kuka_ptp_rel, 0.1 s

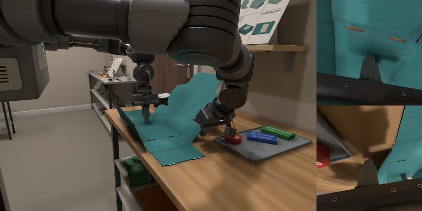R joints 84 36 -103 74 -48 27 46, 615 -204 30, 2 58 -81, -100 4 0, 0. L joints 87 10 -102 95 -70 -3 82, 491 33 16, 0 -14 -99, 100 -3 0, 0. Torso joints 689. Base. Camera 201 -706 297, 41 87 -26, 91 -43 0

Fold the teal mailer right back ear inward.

R: PTP_REL {A1 0.07, A2 1.57, A3 0.91, A4 4.17, A5 -0.51, A6 -2.74, A7 1.58}
L: PTP_REL {A1 -0.06, A2 0.02, A3 -0.04, A4 -0.21, A5 0.08, A6 0.07, A7 -0.22}
